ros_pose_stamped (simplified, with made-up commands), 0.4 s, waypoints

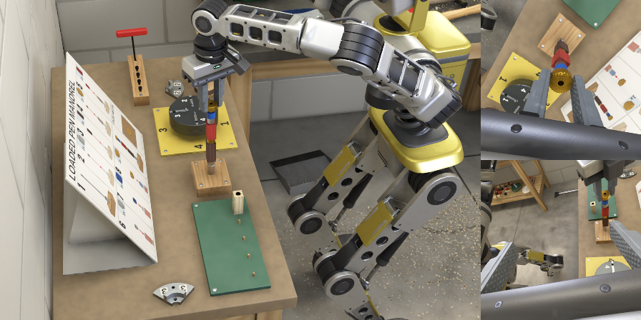R 418 -126 391, -14 83 -54, 99 9 -11, 110. L 501 80 232, 0 0 -100, 95 31 0, 26. Base. Camera 819 1247 1146, -24 -71 -66, -96 29 3
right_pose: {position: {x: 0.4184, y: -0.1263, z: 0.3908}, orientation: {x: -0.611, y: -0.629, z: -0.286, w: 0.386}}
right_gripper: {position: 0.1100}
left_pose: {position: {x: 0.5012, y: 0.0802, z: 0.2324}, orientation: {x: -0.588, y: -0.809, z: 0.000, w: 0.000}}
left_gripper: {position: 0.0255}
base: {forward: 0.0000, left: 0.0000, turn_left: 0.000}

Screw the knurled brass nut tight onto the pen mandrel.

right_pose: {position: {x: 0.4186, y: -0.1263, z: 0.3906}, orientation: {x: -0.611, y: -0.629, z: -0.286, w: 0.386}}
left_pose: {position: {x: 0.5021, y: 0.0810, z: 0.2318}, orientation: {x: -0.794, y: -0.608, z: 0.000, w: 0.001}}
left_gripper: {position: 0.0000}
base: {forward: -0.0006, left: 0.0000, turn_left: 0.000}
